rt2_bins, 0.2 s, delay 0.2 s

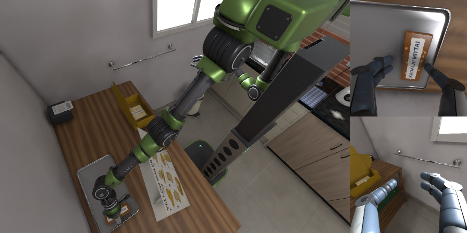R 492 -93 1126, 77 56 -31, 59 -81 0, 50, tips 0 -34 145, 12 33 147, -12 33 146. L -14 782 869, 0 10 -99, -100 3 0, 64, tips 0 41 146, 12 -40 147, -12 -41 147. Base. Camera -188 662 1834, 42 -41 -81, -58 -81 11

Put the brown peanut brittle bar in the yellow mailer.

0 128 128 128 128 128 128 155 128 128 128 128 128 128 128 128 128 128 128 125 129 128 128 125 128 128 128 128 128 128 128 128 128 128 128 128
